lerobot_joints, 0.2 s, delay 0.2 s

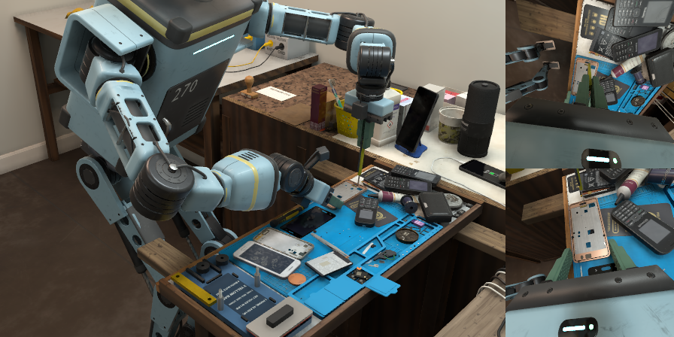R joints 88 34 -93 106 -119 28 1, 461 26 781, 19 75 -64, 97 -26 -1, 67. L joints 106 34 -81 100 83 -95 -40, 502 146 892, -2 1 -100, 96 -26 -2, 6. Torso joints 400. Base. Camera 945 -1145 1535, -45 76 -47, 86 51 0
{"right_j1.pos": 88.4, "right_j2.pos": 33.6, "right_j3.pos": -93.2, "right_j4.pos": 105.5, "right_j5.pos": -119.0, "right_j6.pos": 28.3, "right_j7.pos": 1.1, "right_grip.pos": 61, "left_j1.pos": 106.2, "left_j2.pos": 33.6, "left_j3.pos": -80.7, "left_j4.pos": 100.2, "left_j5.pos": 82.6, "left_j6.pos": -95.5, "left_j7.pos": -39.5, "left_grip.pos": 5, "t1.pos": 400.0, "forward.pos": 0.0, "left.pos": 0.0, "turn_left.pos": 0.0}

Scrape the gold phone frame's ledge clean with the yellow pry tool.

{"right_j1.pos": 88.4, "right_j2.pos": 33.5, "right_j3.pos": -93.2, "right_j4.pos": 105.5, "right_j5.pos": -119.2, "right_j6.pos": 28.5, "right_j7.pos": 1.1, "right_grip.pos": 52, "left_j1.pos": 106.1, "left_j2.pos": 35.3, "left_j3.pos": -82.0, "left_j4.pos": 103.4, "left_j5.pos": 81.4, "left_j6.pos": -93.7, "left_j7.pos": -37.9, "left_grip.pos": 0, "t1.pos": 399.5, "forward.pos": 0.2, "left.pos": 0.0, "turn_left.pos": 0.0}
